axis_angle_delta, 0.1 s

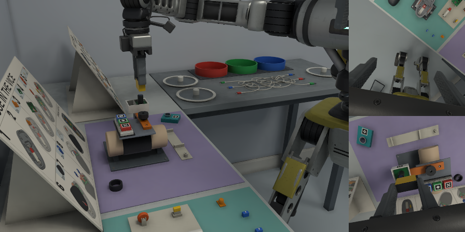R 403 -415 199, -1 0 -100, 40 92 0, 38. L 382 130 391, 0 0 -100, 0 -100 0, 110. Base. Camera 888 267 454, -61 -68 -41, -74 67 -1

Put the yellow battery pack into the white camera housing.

right position: 1.5 -1.9 -1.9; rotation: -0.28 -0.56 0.78 0.7; gripper: 2.8
left position: 0.0 0.0 0.0
base: 0.0 0.0 0.0
